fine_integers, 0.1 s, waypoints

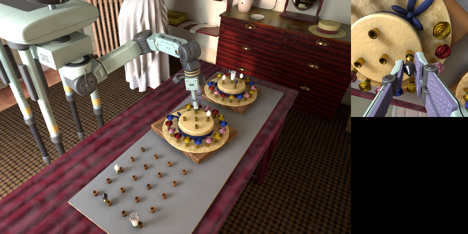R 699 227 956, 15 7 -99, -39 92 0, 16. Base. Camera 1152 -604 1639, -44 64 -63, 82 57 1
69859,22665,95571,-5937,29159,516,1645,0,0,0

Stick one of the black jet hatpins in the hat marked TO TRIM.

69858,22675,94771,-6048,29144,542,1360,-1,0,0
